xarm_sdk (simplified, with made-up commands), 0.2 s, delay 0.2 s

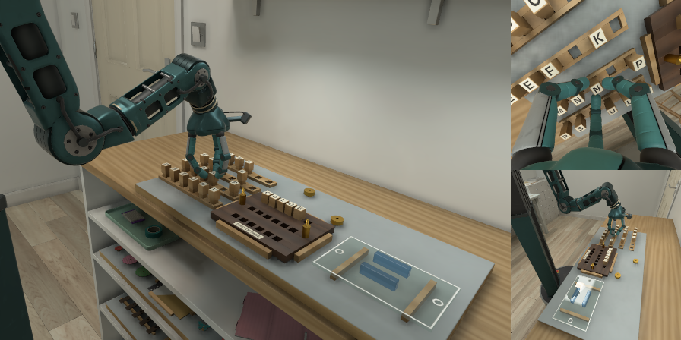R 398 -240 63, -10 -14 -99, -99 12 9, 24, tips 0 -21 152, 17 10 152, -18 10 153. Base. Camera -396 -437 402, 92 11 -37, 14 -99 6
arm.set_servo_cartesian([398.5, -240.1, 62.9, 175.0, -8.6, -95.9])
arm.set_gripper_position(139)
arm.move_thumb(0.0, -20.8, 152.4)
arm.move_index(17.4, 10.1, 152.4)
arm.move_middle(-17.5, 10.1, 152.6)
base.move(0.0, 0.0, 0.0)

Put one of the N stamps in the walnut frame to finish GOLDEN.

arm.set_servo_cartesian([398.8, -240.0, 62.3, 175.1, -8.6, -95.9])
arm.set_gripper_position(83)
arm.move_thumb(0.0, -15.6, 152.4)
arm.move_index(13.4, 8.1, 152.4)
arm.move_middle(-12.6, 7.1, 152.6)
